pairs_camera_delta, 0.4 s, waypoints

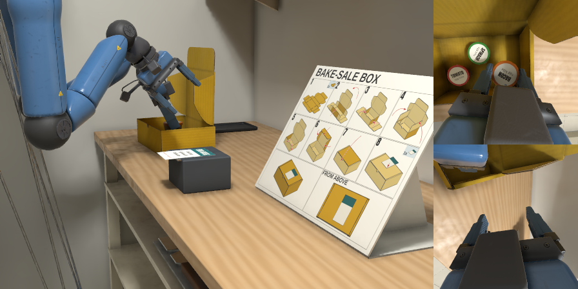R -87 -128 1434, 65 63 43, 64 -76 14, 86. L -126 -61 1577, 43 87 25, 16 19 -97, 55. Base. Camera 1196, -1 -98 -20

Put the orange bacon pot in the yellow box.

R: position x=+0 y=+0 z=+1 rotation rx=+0.0 ry=+0.0 rz=-0.1 | L: position x=+1 y=+32 z=+4 rotation rx=+0.0 ry=+0.0 rz=-0.1 grip=-3 | base forward=+0 left=+0 turn_left=+0.0
